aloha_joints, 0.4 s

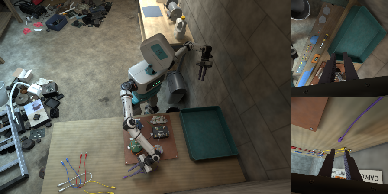R joints 92 34 -120 49 -118 94 119, 560 -573 79, -15 -80 -58, 98 -18 -1, 26. L joints 76 101 -36 118 -58 89 123, 354 365 321, 45 -36 -82, 89 18 41, 20. Torso joints 368. Base. Camera 673 -617 1411, -37 36 -86, 62 78 6
[1.330, 1.757, -0.627, 2.052, -1.016, 1.558, 2.151, 0.16, 1.599, 0.597, -2.098, 0.857, -2.062, 1.638, 2.070, 0.20, 0.368, 0.000, 0.000, 0.000]

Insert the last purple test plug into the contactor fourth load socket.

[1.330, 1.757, -0.628, 2.052, -1.015, 1.558, 2.150, 0.16, 1.543, 0.579, -2.094, 0.822, -2.067, 1.596, 2.095, 0.20, 0.369, 0.000, 0.000, 0.000]
